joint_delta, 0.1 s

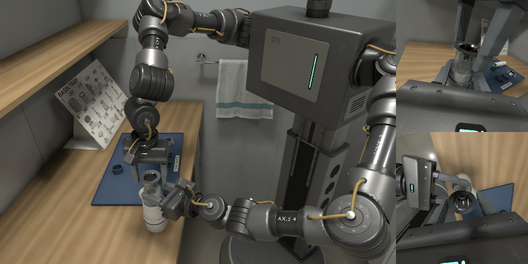R joints 108 0 -128 78 -56 25 -62, 583 -67 190, 0 -1 -100, 79 -62 0, 66. L joints 59 24 -99 87 13 3 -117, 583 -66 148, 38 -91 -14, -92 -39 1, 47. Torso joints 811. Base. Camera 815 502 729, -48 -69 -54, -81 58 -2

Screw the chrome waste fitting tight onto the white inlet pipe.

R503496489496511511277500 L499500500499501501500490 B500500500
